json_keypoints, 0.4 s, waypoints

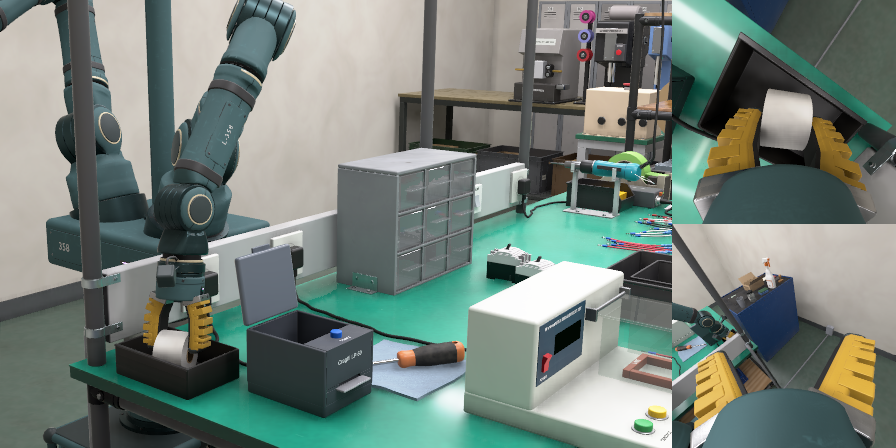R 412 -89 424, 65 69 -32, 72 -69 -4, 87. L 422 488 52, 19 9 -98, 41 -91 0, 43. Camera 1258 1426 517, -77 -60 -23, -61 79 1
{"right": {"points": [333.8, -171.6, 462.7, 373.2, -51.8, 426.0, 450.1, -126.1, 421.9]}, "left": {"points": [398.8, 477.5, 169.2, 434.6, 459.2, 51.8, 408.9, 516.5, 51.9]}}

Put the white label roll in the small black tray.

{"right": {"points": [333.7, -171.9, 462.7, 373.1, -52.1, 426.0, 450.0, -126.3, 421.9]}, "left": {"points": [398.4, 477.5, 169.3, 436.9, 453.3, 52.0, 405.8, 522.5, 52.0]}}
